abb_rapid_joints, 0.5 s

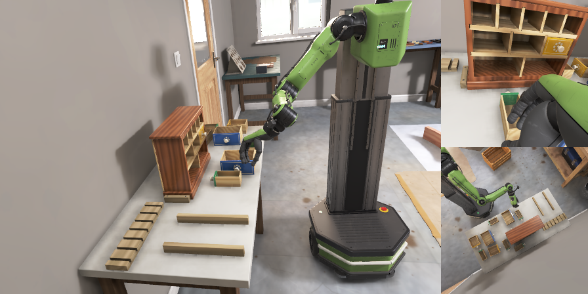R joints 7 44 86 -96 126, 424 -582 123, 32 -25 -92, -58 -82 2, 25, tips 15 27 124, 21 67 126, 4 67 126, -13 68 122. Torso joints 770. Base. Camera 1426 -553 663, -90 -12 -42, -8 99 -11
MoveAbsJ [6.9,44.3,86.0,-96.4,126.1], vmax, fine, tool0;
g_MoveTo 24.7;
Set_thumb [15.0,27.0,124.3];
Set_index [21.3,66.7,125.6];
Set_middle [3.7,66.7,125.6];
Set_ring [-12.9,67.5,121.6];
Set_torso [770.3];
Set_base [0.0,0.0,0.0];

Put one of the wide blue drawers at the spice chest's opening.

MoveAbsJ [6.1,45.3,84.1,-102.7,142.1], vmax, fine, tool0;
Set_thumb [15.1,26.4,125.1];
Set_index [20.5,67.1,125.6];
Set_middle [3.7,66.8,125.6];
Set_ring [-12.9,67.6,121.6];
